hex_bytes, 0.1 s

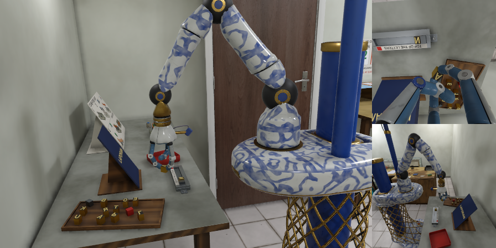R -95 406 929, -1 100 0, -38 0 -92, 27, tips 0 28 103, 16 9 147, -16 9 146. Base. Camera 523, -1 27 96, 100 5 0

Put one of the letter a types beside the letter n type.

84A7008837C476B62BE9F800800800800800800800800800800800800
